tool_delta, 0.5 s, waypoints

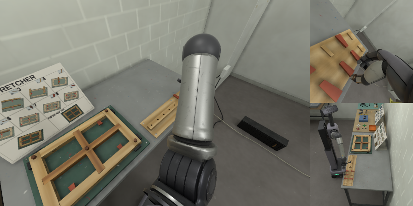R 251 539 556, 0 100 0, 69 0 72, 30, tips 12 18 104, 20 61 106, 6 61 105, -8 34 55. Base. Head -56 48. Camera 588, 0 74 67, 100 0 0

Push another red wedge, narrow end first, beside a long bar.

R499500534500500500501t500500500i500500500m500499500r500500500 B500500500
